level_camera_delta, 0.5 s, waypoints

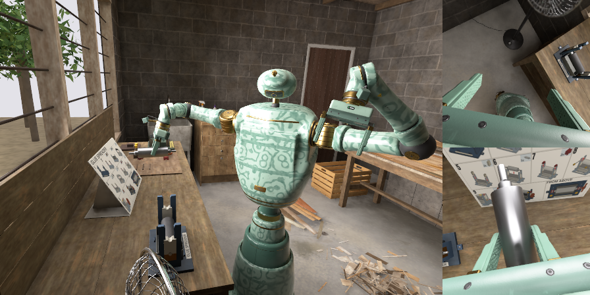R -321 360 1165, -34 94 -10, -30 0 95, 49. L 346 174 695, -33 91 -26, -84 -16 52, 110. Base. Camera 616, 1 27 96, 100 -4 0

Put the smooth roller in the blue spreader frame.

R594507354506433505490 L501500500500500500500 B500500500
